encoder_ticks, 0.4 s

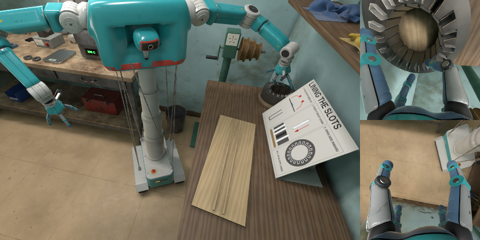R joints -11 91 -48 120 65 -51 8, 103 -485 918, -25 2 -97, 87 45 -21, 126, tips 0 -73 123, 72 0 123, 0 72 123, -72 0 123. L joints -25 83 2 71 -105 67 -100, 186 797 1019, -9 24 -97, 20 -94 -26, 34, tips 0 24 123, 96 0 108, 0 -24 123, -96 0 108. Torso joints 653. Base. Camera 933 -71 1605, -67 21 -71, 26 96 3
1919,3085,1498,3417,2786,1462,2143,126,0,-73,123,72,0,123,0,72,123,-72,0,123,1766,2987,2073,2857,858,2807,913,34,0,24,123,96,0,108,0,-24,123,-96,0,108,653,0,0,2048

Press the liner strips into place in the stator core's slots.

1919,3085,1498,3417,2786,1462,2143,126,0,-73,123,72,0,123,0,72,123,-72,0,123,1787,2966,2049,2843,845,2792,908,33,0,23,122,96,0,108,0,-24,124,-96,0,109,653,0,0,2048
